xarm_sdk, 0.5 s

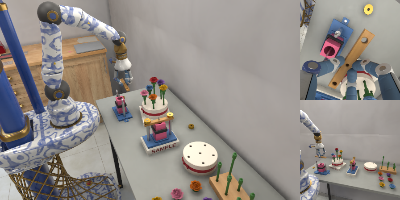R 407 34 173, 1 -1 -100, 100 -8 1, 13, tips 0 -20 147, 8 9 143, -8 9 143. Base. Camera 77 -1016 735, 35 77 -53, 90 -44 -5
arm.set_servo_cartesian([407.4, 33.7, 172.8, 179.6, 0.5, 85.6])
arm.set_gripper_position(80)
arm.move_thumb(0.0, -19.7, 146.6)
arm.move_index(7.5, 9.2, 143.1)
arm.move_middle(-8.3, 9.1, 143.0)
base.move(0.0, 0.0, 0.0)

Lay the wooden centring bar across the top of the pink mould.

arm.set_servo_cartesian([363.8, 8.8, 160.1, 180.2, 0.7, 86.7])
arm.set_gripper_position(0)
arm.move_thumb(0.0, -7.6, 140.9)
arm.move_index(3.5, 0.3, 139.1)
arm.move_middle(-3.4, 1.3, 139.0)
